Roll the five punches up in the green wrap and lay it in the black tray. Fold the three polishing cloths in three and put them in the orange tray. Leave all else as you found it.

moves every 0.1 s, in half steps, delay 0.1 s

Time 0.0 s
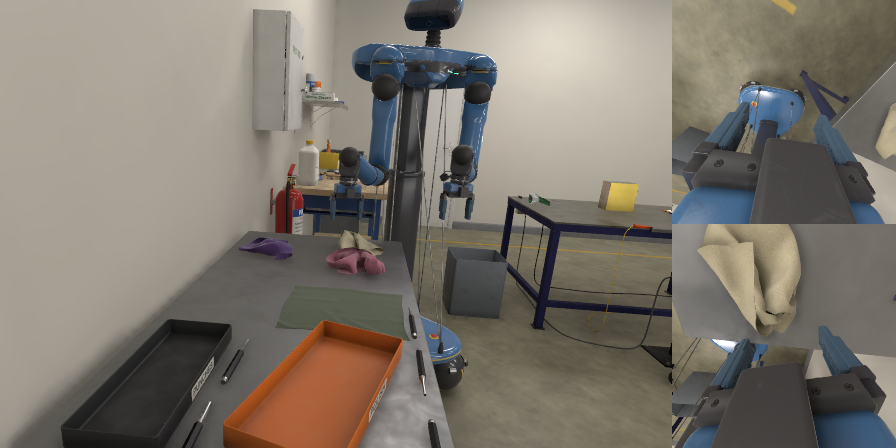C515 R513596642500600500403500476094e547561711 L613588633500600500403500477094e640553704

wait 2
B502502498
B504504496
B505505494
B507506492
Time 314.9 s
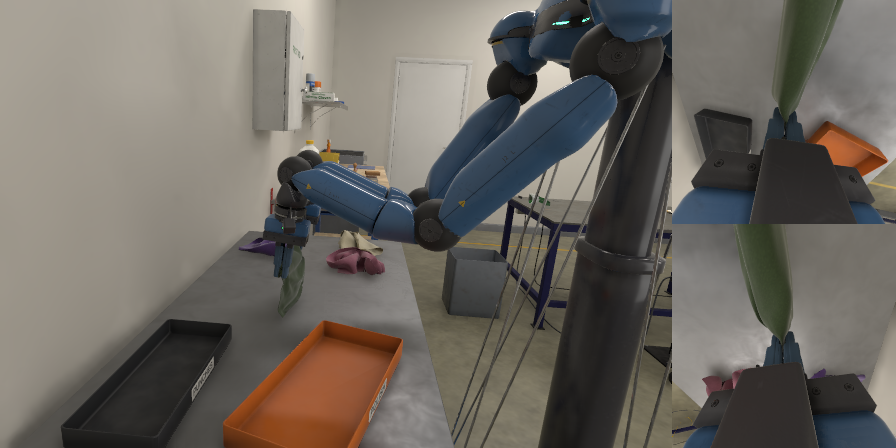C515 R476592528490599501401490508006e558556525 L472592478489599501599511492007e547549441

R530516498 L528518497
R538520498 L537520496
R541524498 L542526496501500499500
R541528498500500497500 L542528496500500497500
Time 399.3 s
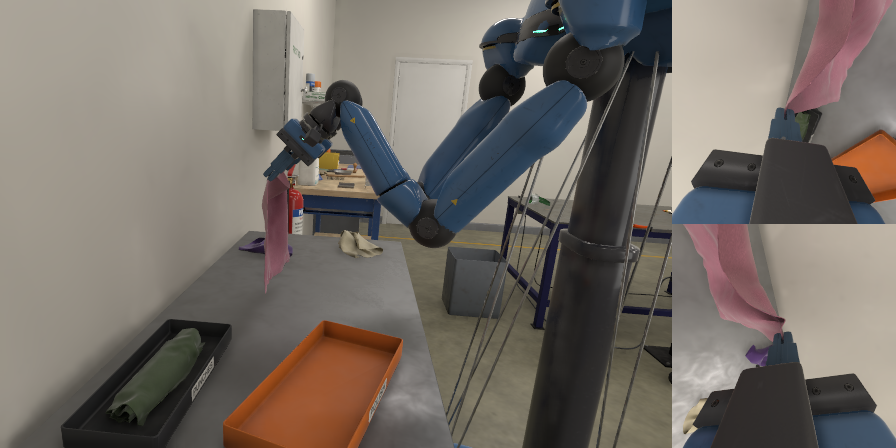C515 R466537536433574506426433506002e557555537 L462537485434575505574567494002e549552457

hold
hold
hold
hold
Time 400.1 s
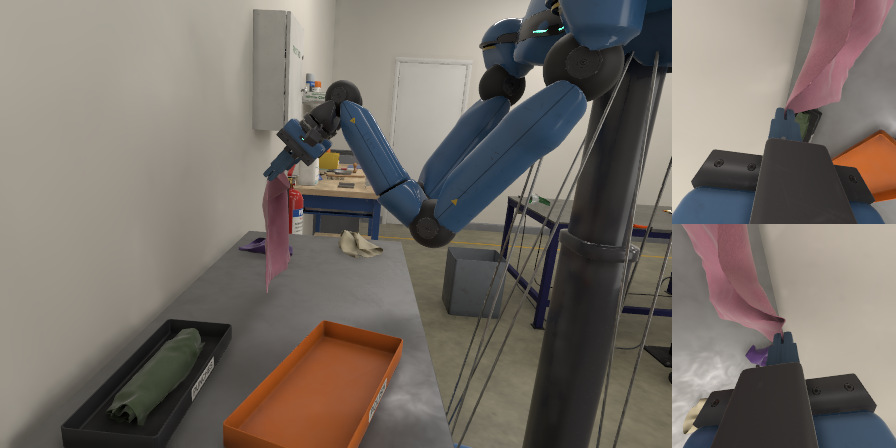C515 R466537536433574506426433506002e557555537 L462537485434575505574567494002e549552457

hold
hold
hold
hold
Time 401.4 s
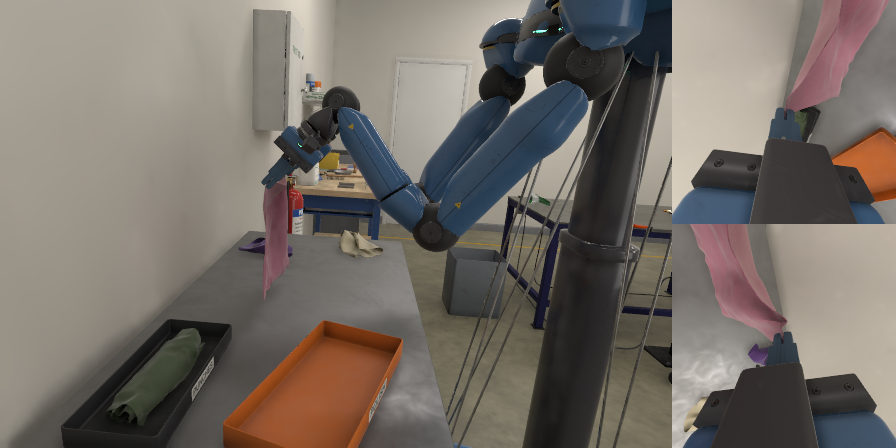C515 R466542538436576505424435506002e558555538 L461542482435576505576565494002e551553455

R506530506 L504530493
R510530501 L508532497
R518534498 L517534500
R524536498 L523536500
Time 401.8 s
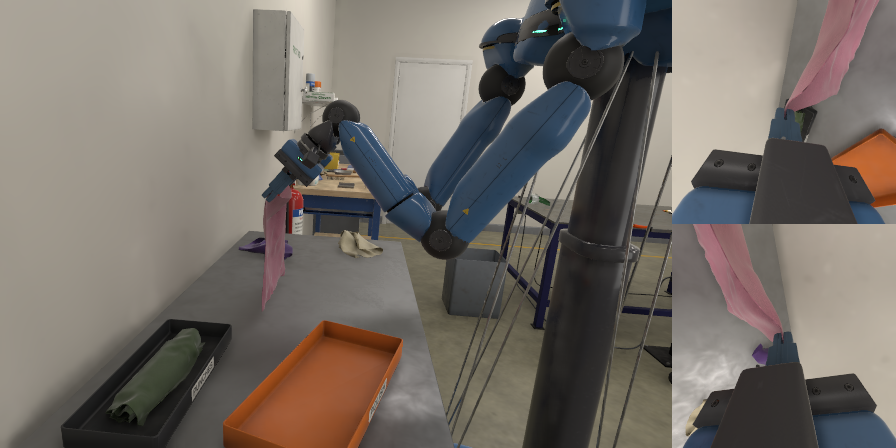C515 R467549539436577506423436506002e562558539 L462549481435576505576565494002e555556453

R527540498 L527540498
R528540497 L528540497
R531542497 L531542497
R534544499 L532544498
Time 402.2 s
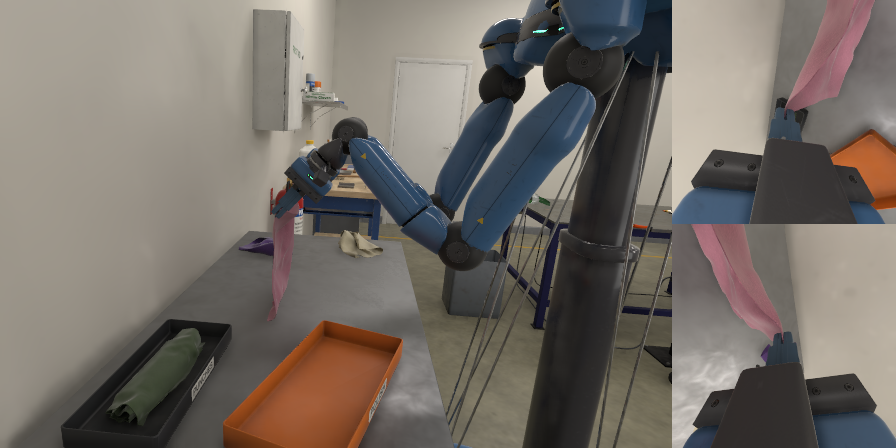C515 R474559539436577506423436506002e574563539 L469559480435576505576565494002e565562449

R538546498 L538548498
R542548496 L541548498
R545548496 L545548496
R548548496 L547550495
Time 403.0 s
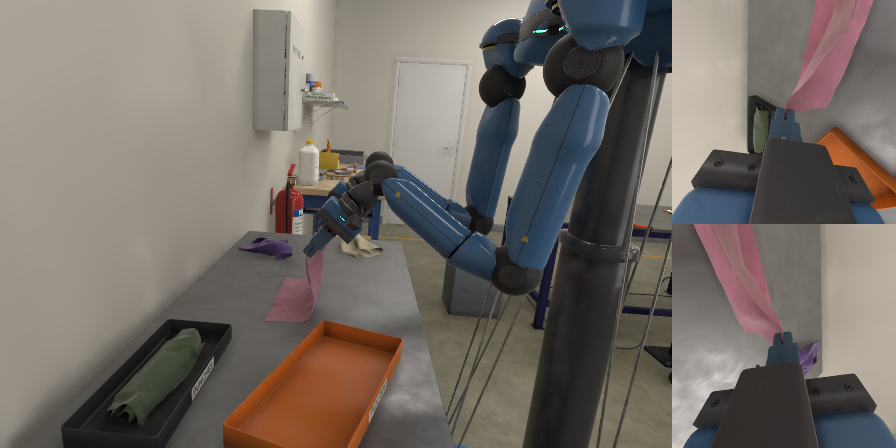C515 R494580537436577506423436506002e603569541 L488581479436576505576565493002e589568438

R548544496 L549546495
R551544496 L549544495
R551544496 L549542498
R551542496 L549542498
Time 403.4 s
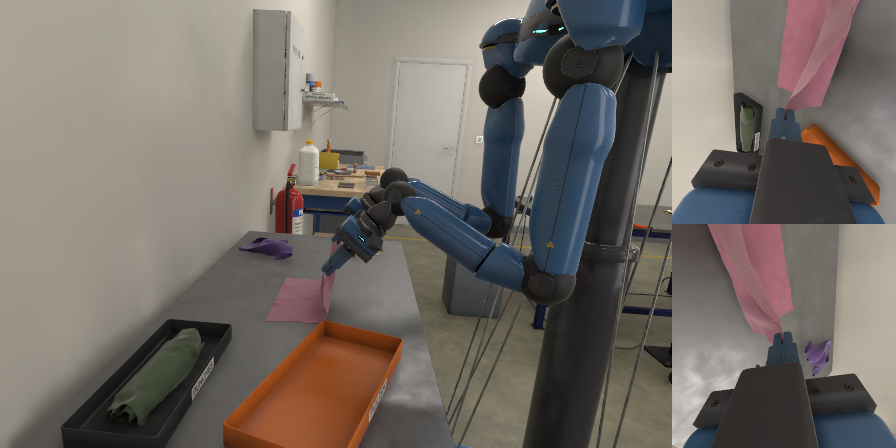C515 R503589537436577506423436506002e614568542 L498589478435576505576565494002e597569433

R548540496 L548540496
R545536496 L544538495
R545534496 L544536498
R545534496 L545534496
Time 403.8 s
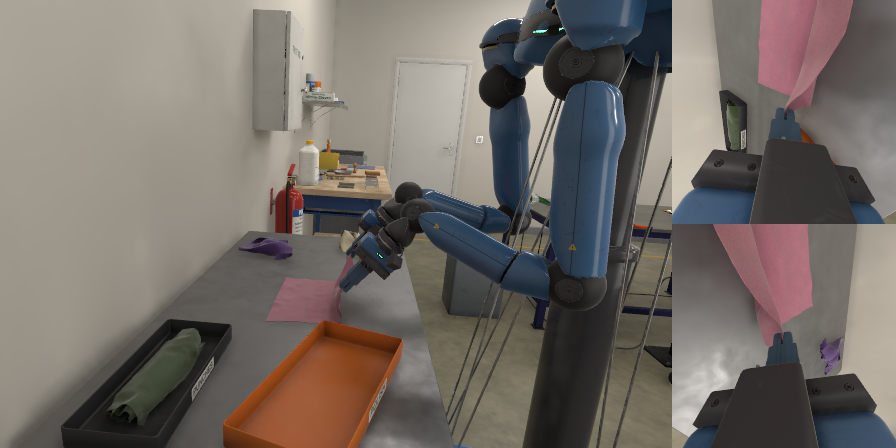C515 R515598536436577506423436506002e630565545 L509599477435576505576565494002e608567424

R547534498500500497500 L547532495500500497500
R548532496 L548532496
R545530496500500497500 L547532498500500497500
R544530498 L542530496500500497500
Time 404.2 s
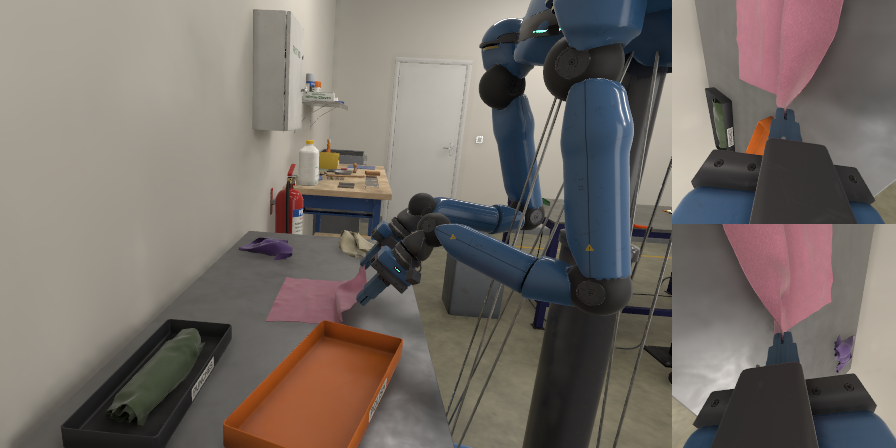C515 R524605535437578506423437506002e638562547 L518605476436577505577564494002e612566418

R538526498500500497500 L537526496500502497500
R531520497 L532522498500502497500
R524514498500500497500 L524516498500500497500
R516510498 L516510498
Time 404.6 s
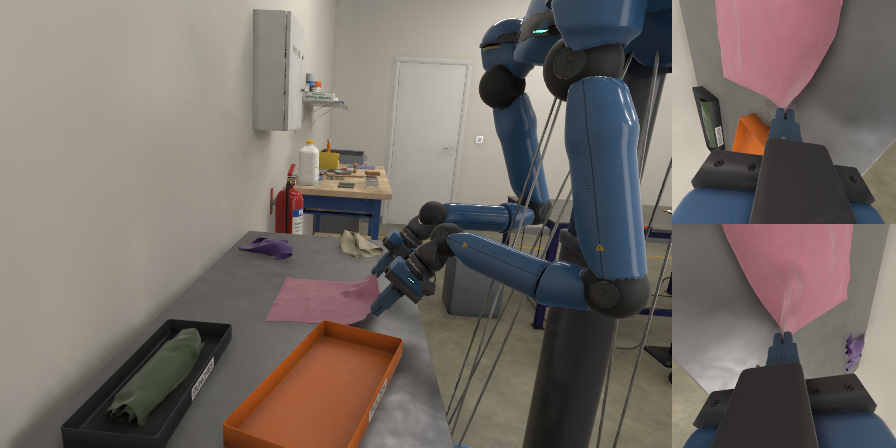C515 R532610534438578506422438506002e644559551 L526610476438578505578562493002e615564412

hold
hold
R500500500
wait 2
R497494500499498496500 L497494500500500497500
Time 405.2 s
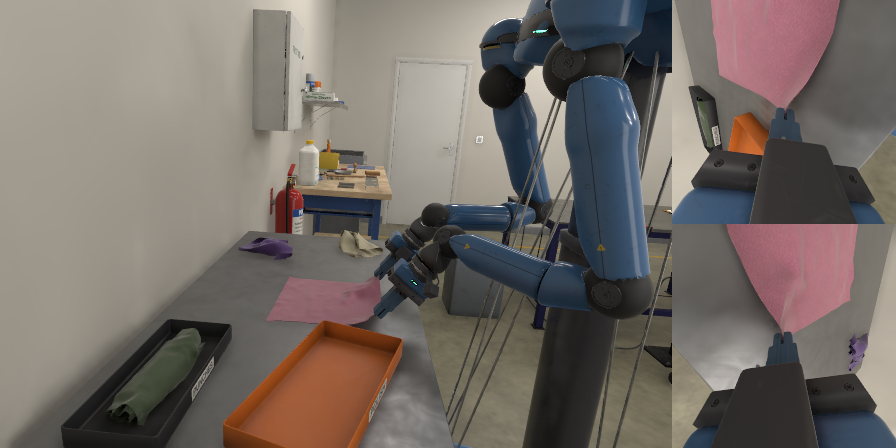C515 R533611534439579506421439506002e646558552 L527611475438578505578562493002e615564411

R494488500498498493500 L494488500500500492500
R487482499498500487500 L487482499498500487500
R483480500500500483500 L483476500498500484500
R480480500500500480500 L480476500500500480500
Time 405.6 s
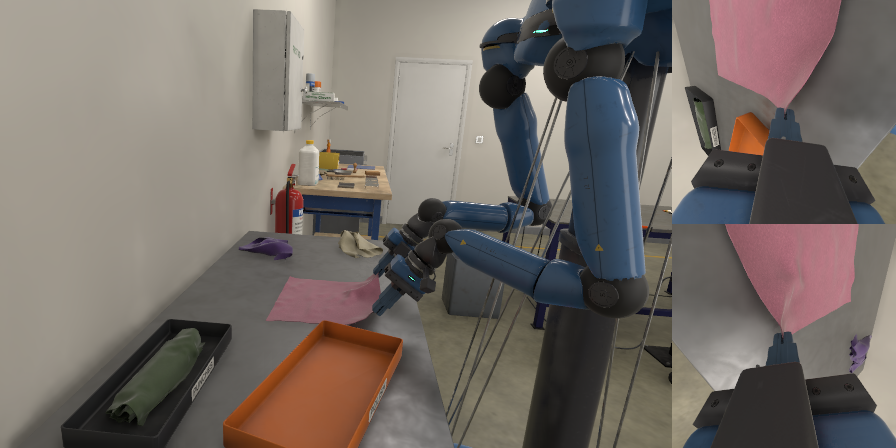C515 R532608534443582504418443507002e643560550 L526609475443582505581558493002e614565414

R477480500498500479500 L477478500498500479500
R475484501498500479500 L475484501498498479500
R472488501498500479500 L472488501497498477500
R468492502498500476500 L467490499498500476500
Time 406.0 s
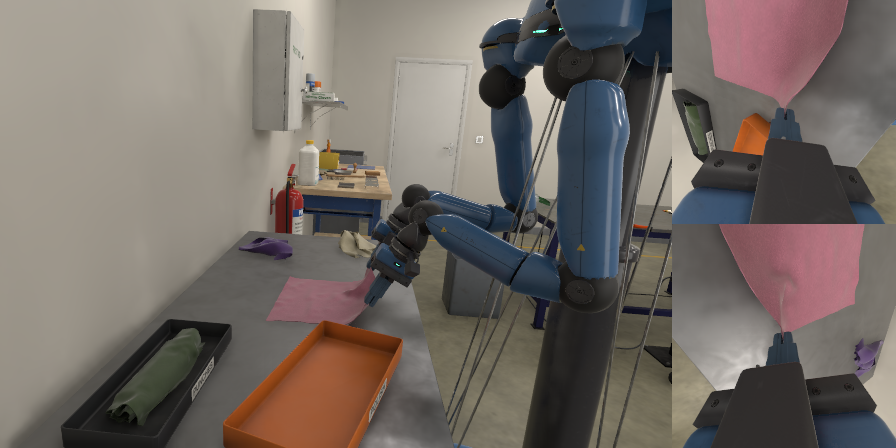C515 R526604534458591503410457507002e627566544 L521604475458591503590542493002e605568427

R463492501498500473500 L463492501498500476500
R460494501498500473500 L460494501497500475500
R460496501499500475500 L460496501497500475500
R460502504498500476500 L462502499498500476500
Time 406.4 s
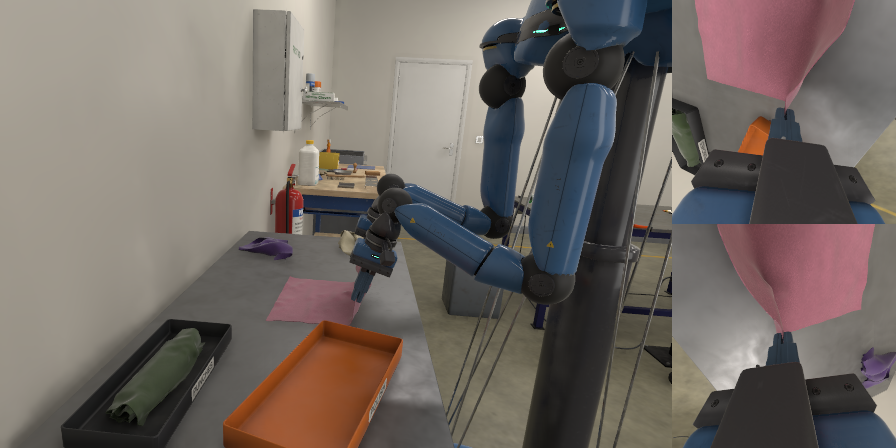C515 R518603535475597502403475508002e606569541 L512603476475597502597525492002e591568437

R459508502498500476500 L459508499498500476500
R460514501498500476500 L459514499498500476500
R460518501500500477500 L459518499498500476500
R463520501498500479500 L465520499500500480500
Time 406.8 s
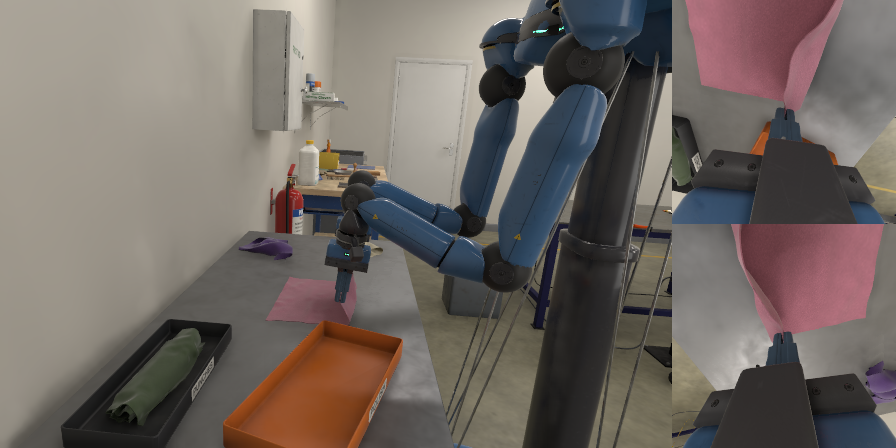C515 R509605535494600500401494508002e588567540 L503605476494600500599506492002e575566443

R468520502498500482500 L469520501500498483500
R476520502500500486500 L475520501497500486500
R480522500498500487500 L480520500498500487500
R483524500498500487500 L483524500500500489500
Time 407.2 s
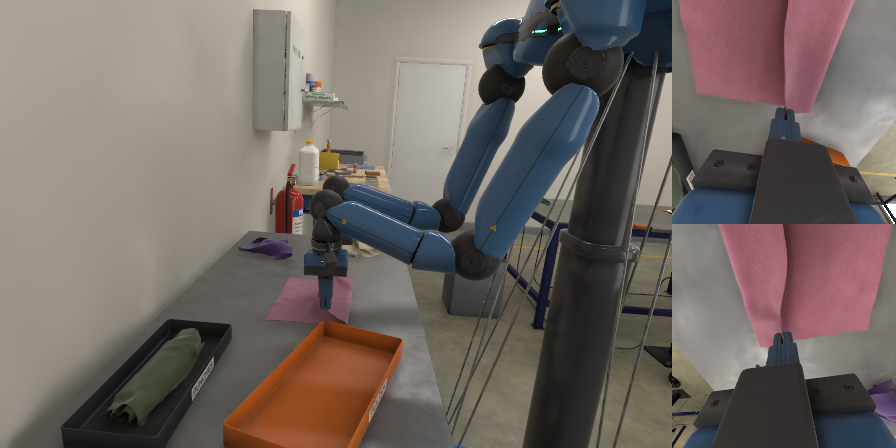C515 R503609535506600500400506508002e578565540 L497609476506600499599494492002e567563446

R484524502500500489500 L483524500500500489500
R486524500500500492500 L486524500498500490500
R489520500500500492500 L489522500498500493500
R492514500500500494500 L492516500500500494500
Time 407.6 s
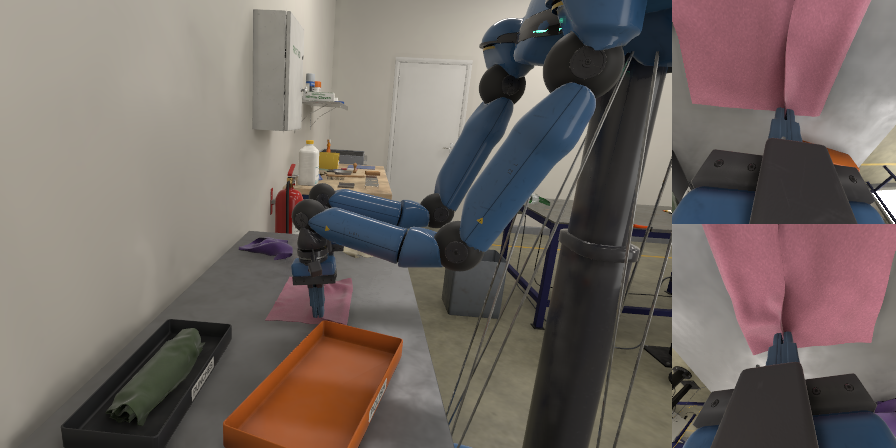C515 R499616536515599499401515508002e569561539 L493616476515599498598485492002e558559448

R494510500500500497500 L496508499
L499502499
hold
hold
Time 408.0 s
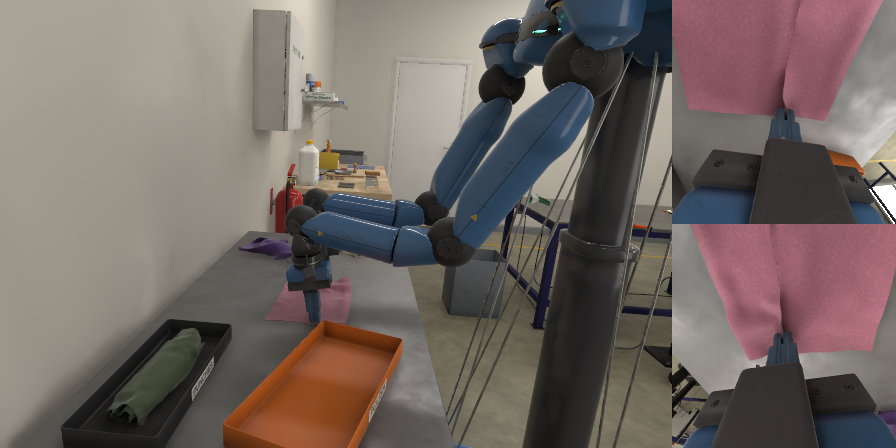C515 R498618536518598499402518508002e568561539 L492617476517598499598483492002e557558448

hold
R494500500499500501500 L494500500
R489500500500500503500 L490500502500500503500
R487500502500502503500 L489500500500500506500
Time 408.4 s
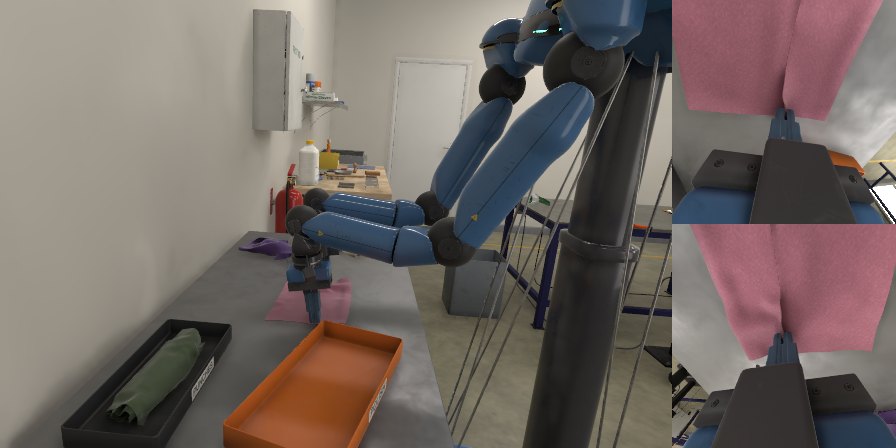C515 R497617536517599498402517508002e567560539 L492617476517599499598483492002e557558448

R489500500500502506514 L489502500501500504514
R492500500
L497498500
R497498500 L497498500
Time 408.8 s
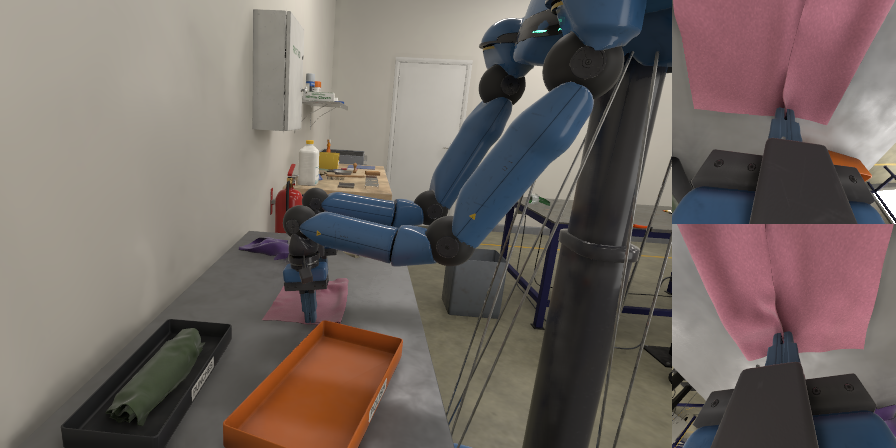C515 R495618536514599499401514509010e567560540 L490618476514599499599486492002e556558448

R494498500 L494500500499500501500
R487500502500500503500 L487500502499500504500
R482500502500500506500 L482498502500500506500
R477500503500500508500 L476498502500500508500
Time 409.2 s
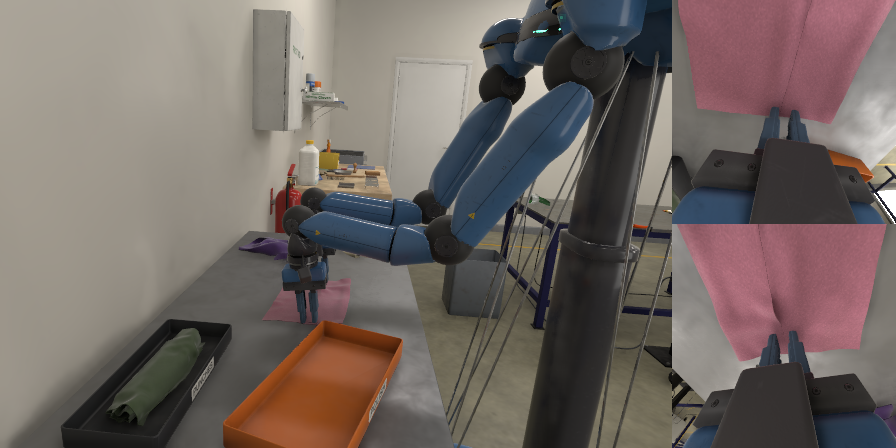C515 R493618536512599499401512509016e565559540 L488618476513599499599487492016e555557449

R475498503502500510510 L475498503502500510510
R475492501500500511500 L476492508502500513500
R477484498500500511500 L480486512500500511500
R479482499502500510500 L481484517502500510500
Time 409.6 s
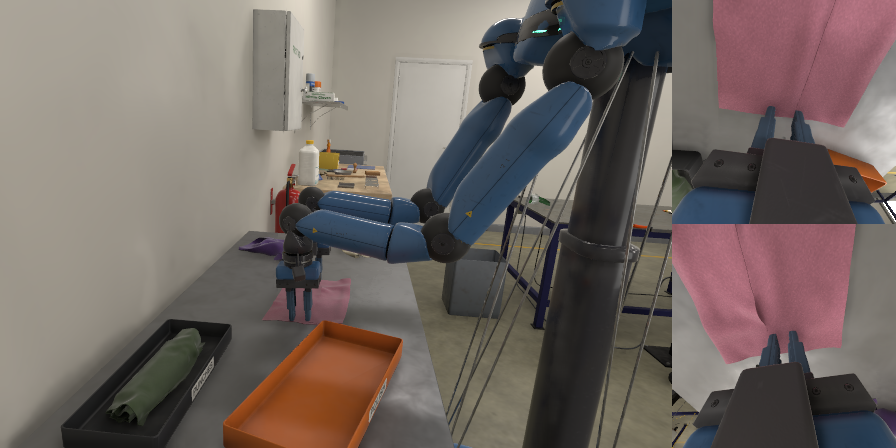C515 R487617536505600499400505508016e565559540 L482617477505600499600495492026e554557450

R476484499502500507500 L478484520502500507500
R462490499500500506500 L462490522
R452496501 L447496524500500503500
R452500501 L445498522
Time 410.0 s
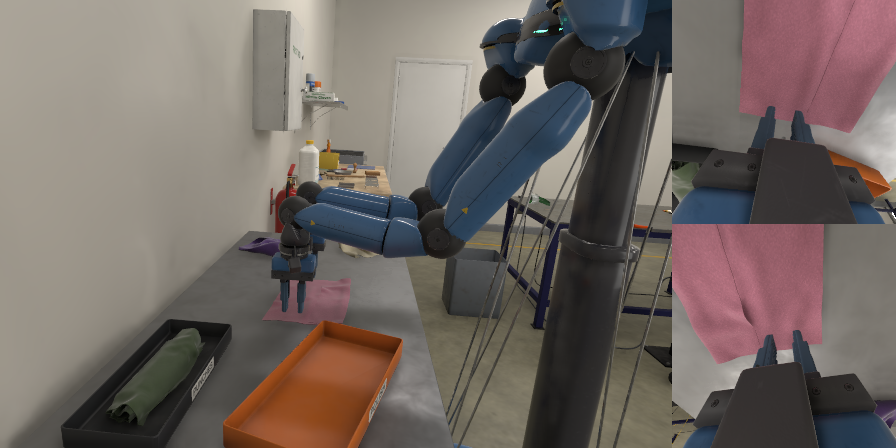C515 R482614536500600500400500509026e562557539 L477614481501600500600499492026e551554452

R460500501 L454500516500500500500
R477498500 L473498508
R494498500
hold
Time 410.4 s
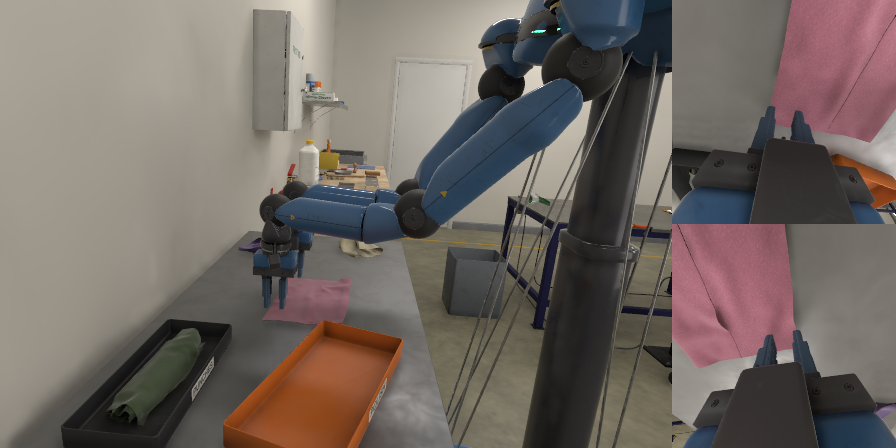C515 R473614536500600500400500508026e554553539 L467614485501600500600499492026e541546455

hold
hold
hold
L499502501
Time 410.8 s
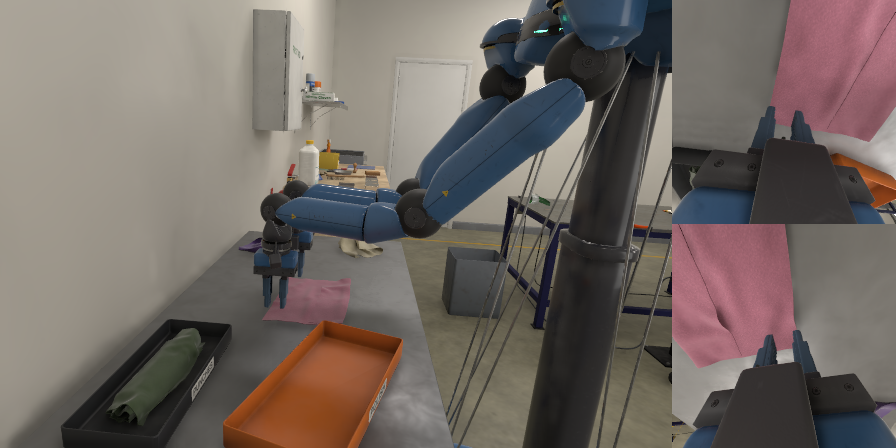C515 R474614536500600500400500509026e554553539 L468614485500600500600500492026e541547455

R499502501 L499502501
hold
hold
hold
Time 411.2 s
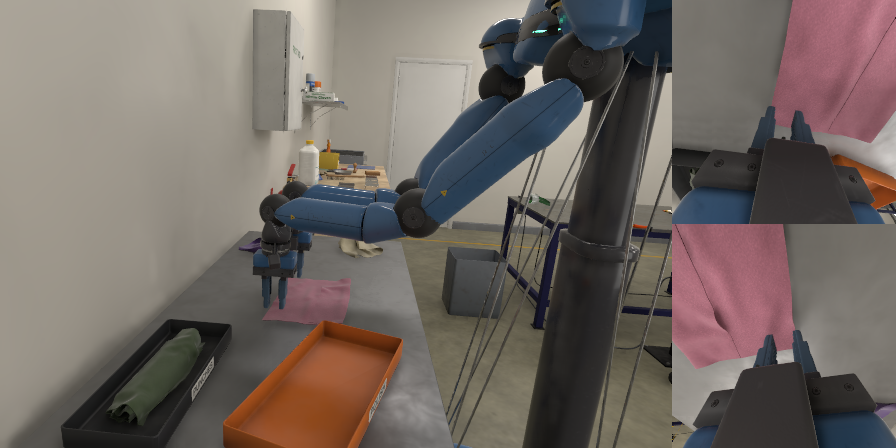C515 R473614537500600500400500509026e553552539 L467614485500600500600500492026e541546456

R499504499 L497504500
R496510499 L493510502
R492514500 L489516500
R490516502 L489518500
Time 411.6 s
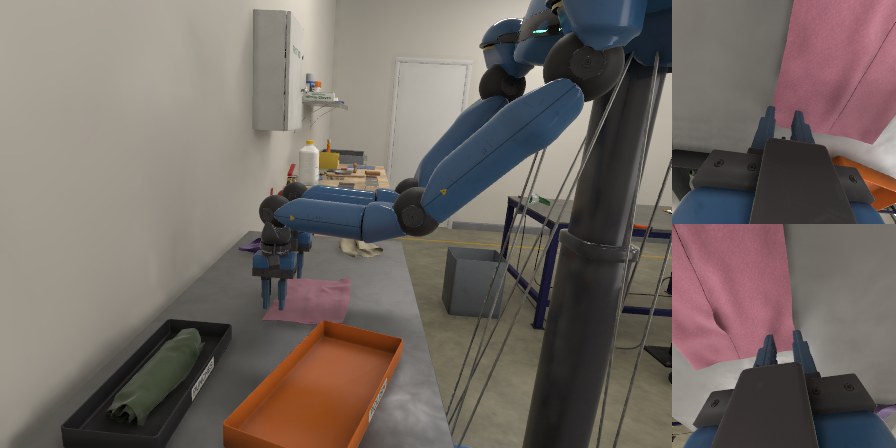C515 R473615536500600500400500509026e553552539 L467615485500600500600500492026e540545456

R492516500 L489516500
R494512500 L492510500
R497506500
L500500500
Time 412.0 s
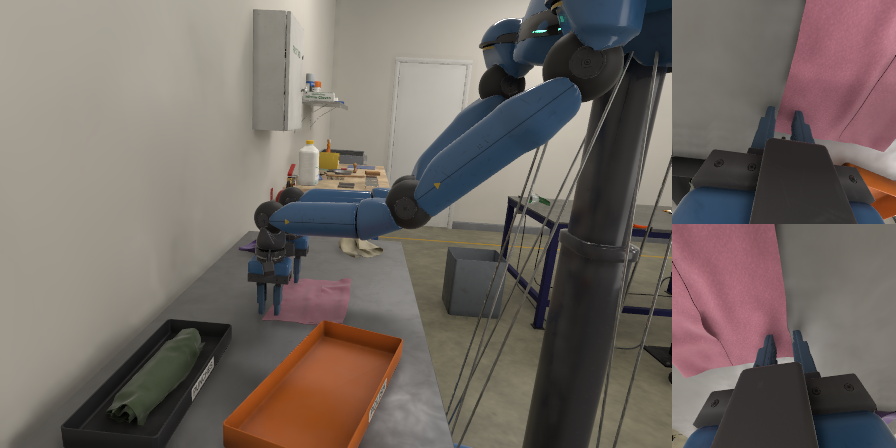C515 R471619537500600500400500509026e551551539 L464619485501600500600499492026e537542457

hold
hold
hold
R500500500501500499500
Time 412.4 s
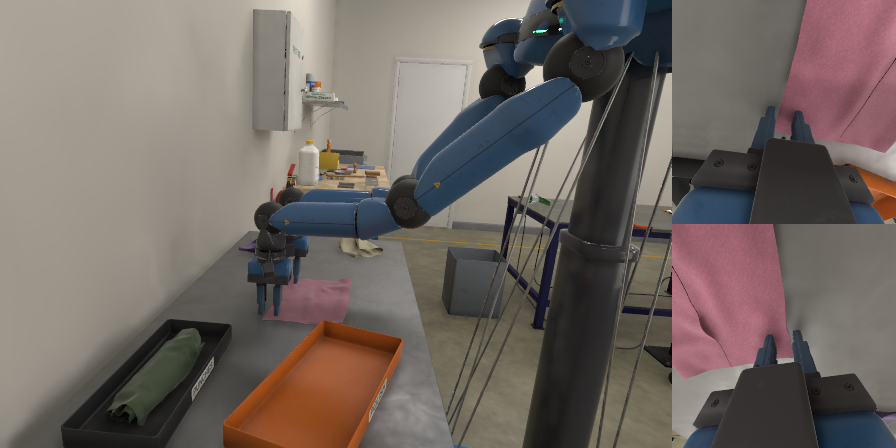C515 R471619537500600500400500509026e550550539 L464619485500600500600500492026e537542457

hold
L501498499
hold
hold
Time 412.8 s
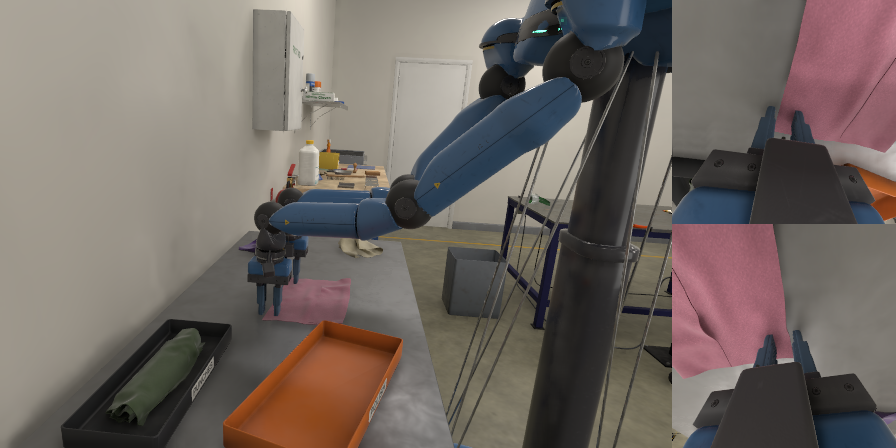C515 R471619537501600500400501509026e550550539 L464619485500600500600500492026e537542457

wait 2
R500502500 L500502500
R500504500 L500506500
R501504499 L501506501
R503504500 L501506501
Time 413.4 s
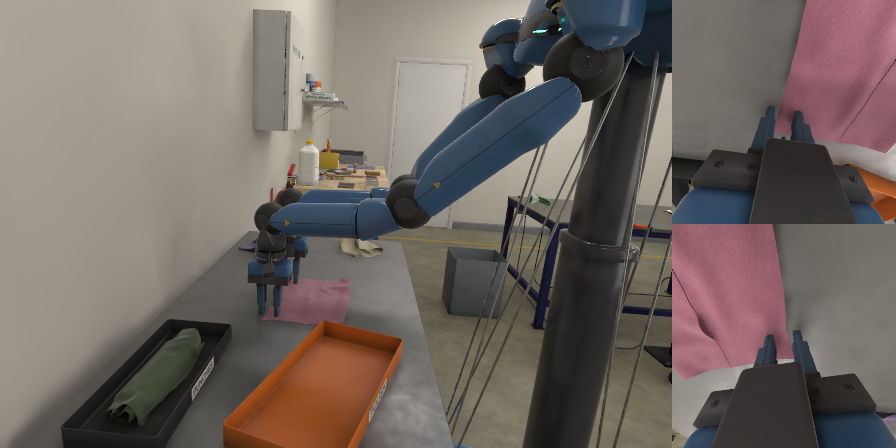C515 R471619537501600500400501509026e550550539 L464620485500600500600500492026e537542457

hold
R500506500500500500497 L500506500500500500496
R501506501 L503506500
R503506500500500500493 L504506499500500500493
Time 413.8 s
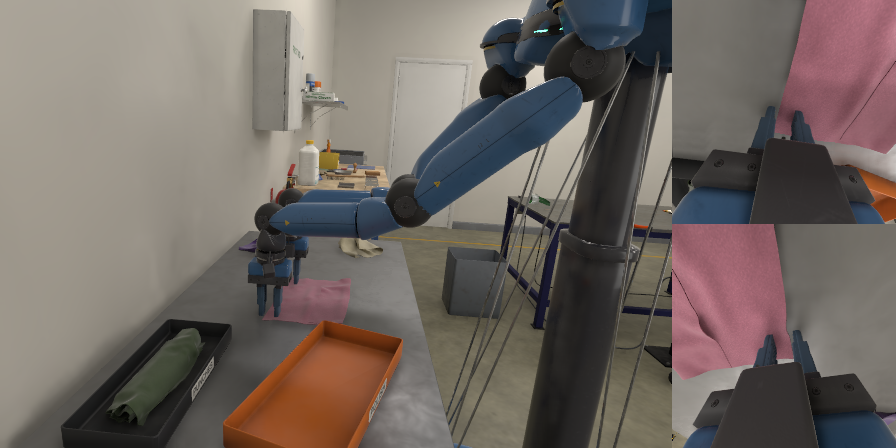C515 R471619537500600500400500509026e550550539 L464620485500600500600500492026e536542457

R506506500 L506506500
R506506500500500500494 L506506500
R506506500 L506506500500500500494
R506506500500500500497 L506506500500500500491
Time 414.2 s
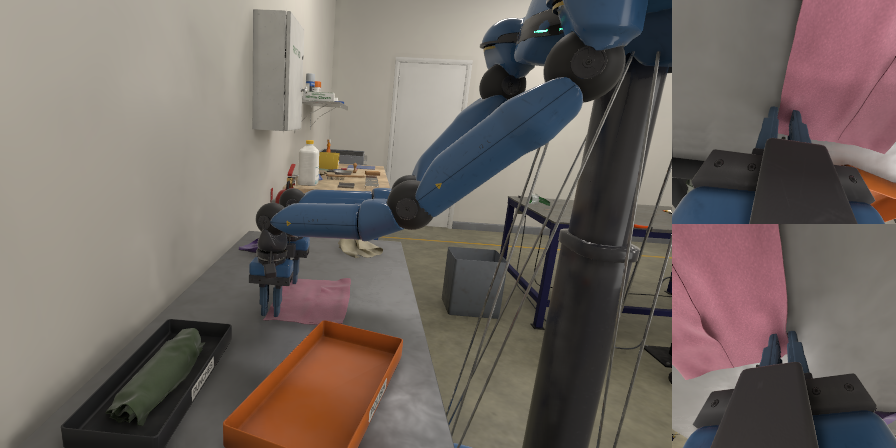C515 R472619537500600500400500509014e551551539 L465620485500600500600500492014e538543457

R506506500
R506508500499500499497 L506508500500500500497
R506506500 L507508498
R506506500500500500497 L507506498499500499497
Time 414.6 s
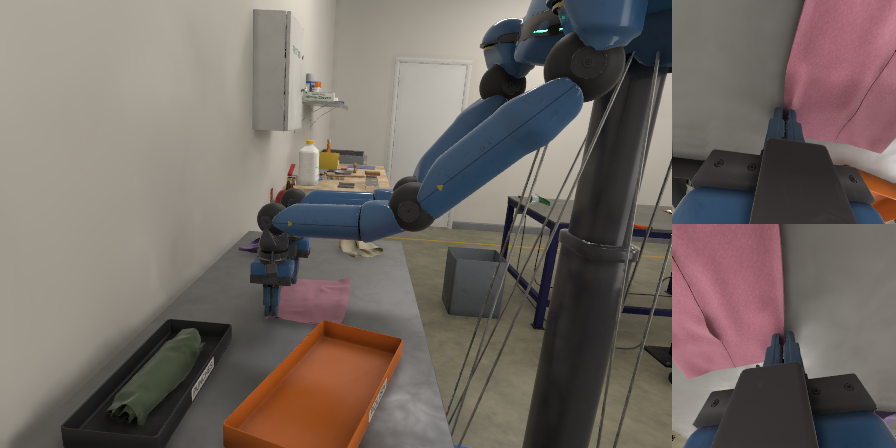C515 R473619536500600500400500509007e552551539 L466619485499600500600501492006e538544456

R506506500
R506508500 L506506500
R506508500 L507508498
R506506500
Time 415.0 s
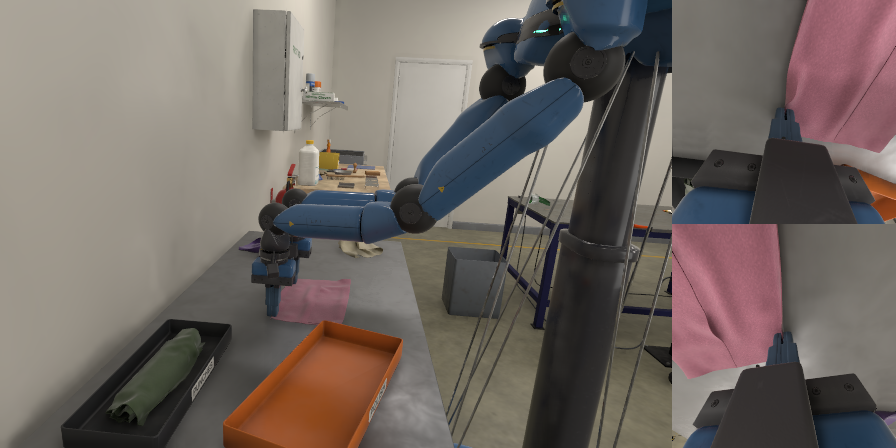C515 R473619536499600500400499509002e553552539 L466619485500600500600500492002e539545456

L504506499
hold
R503508500
L503508500
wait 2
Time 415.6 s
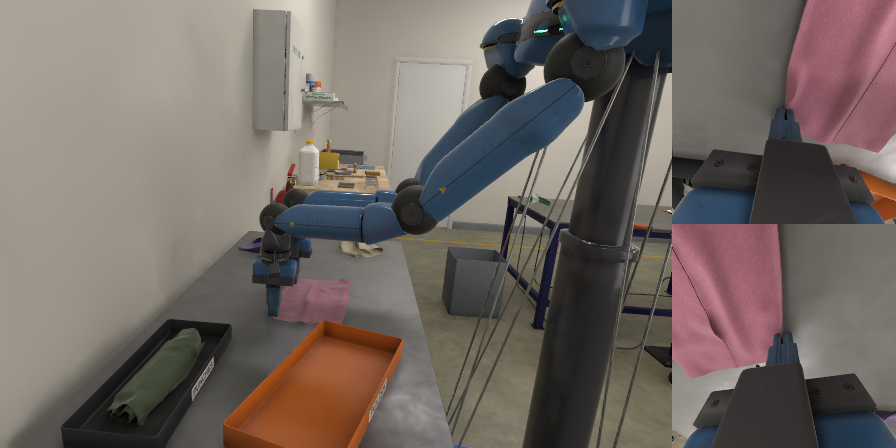C515 R474619536499600500400499509002e553552539 L467619485500600500600500492002e540545456

hold
R503502500 L504504499500502500500
R506496500500498500500 L507498498501502501500
R506488500500498503500 L507488498500500503500
R508478500500500506500 L507478498500500506500
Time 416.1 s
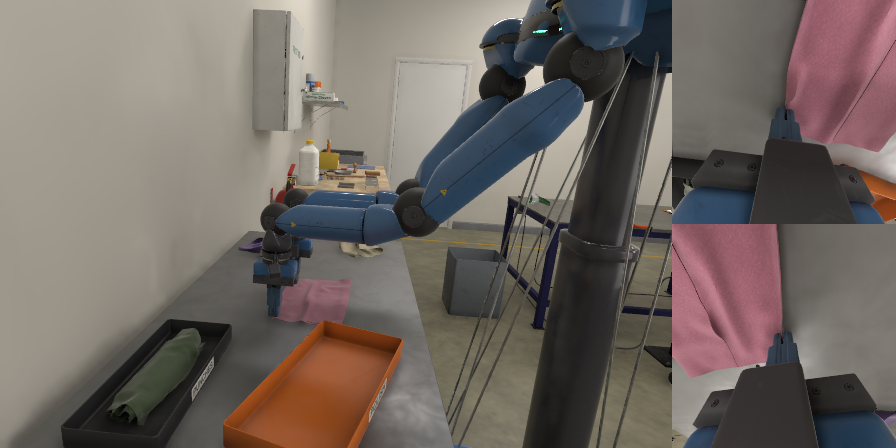C515 R474619536499600500400499508002e555554539 L468619485499600500600501491002e542547455

R511474500502500507500 L513474498500500508500
R514474500500500508500 L516474498500500508500
R518470498502500510500 L518470498502500510500
R524466498500500511500 L524468498502500513500
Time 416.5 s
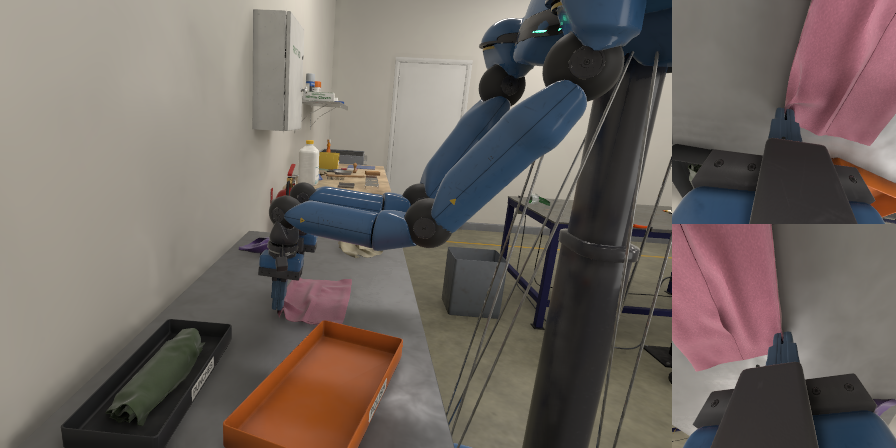C515 R476614536494600500400494508002e560556539 L470614484494600500599506491002e547551454

R534464497500500514500 L535466495500500514500
R541464498502500516500 L544464495500500514500
R545470496502500513500 L547470495500500511500
R545480496502500507500 L547480495500500508500
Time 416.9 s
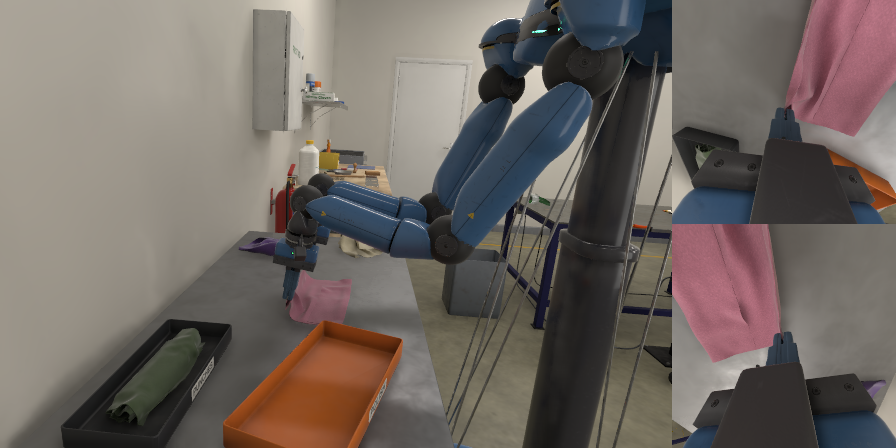C515 R483606536484599501402484508002e571562539 L477606484483599502598517492002e559559450

R542492496500500503500 L544492495
R542502496 L544502495
R542510496 L542510496
R541512495 L542512496
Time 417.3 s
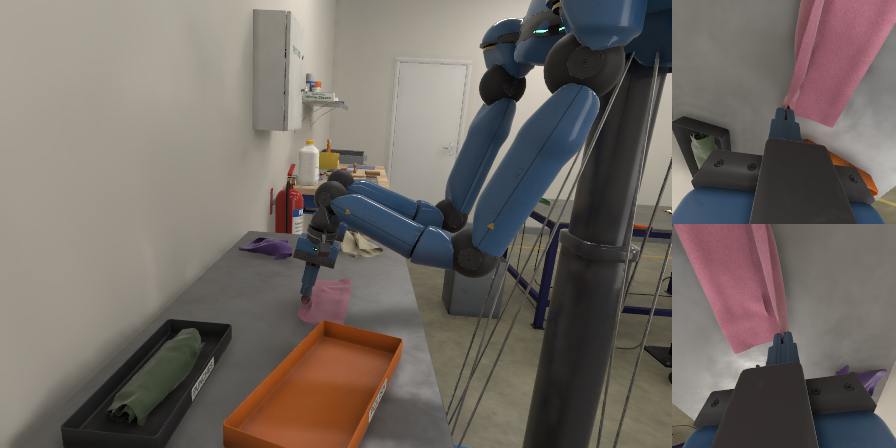C515 R493604535480598502402480508002e582566539 L487604483479598502597521492002e569563447

R537512496 L538512495
R532514498 L535514495
R530518498500500497500 L531518497500500497500
R527522498500500494500 L525522497500500494500
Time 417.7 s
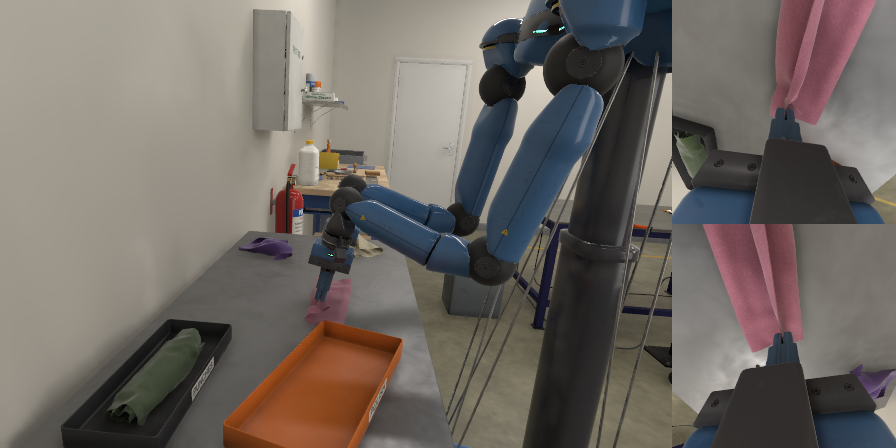C515 R501607534480598502402480508002e590567540 L495607482480598502598521492002e576566444

R524526498500500492500 L523526497500500492500
R521528498500500489500 L523530497500500489500
R521528498498500487500 L523530497498500487500
R518526498498500487500 L520526497498500487500
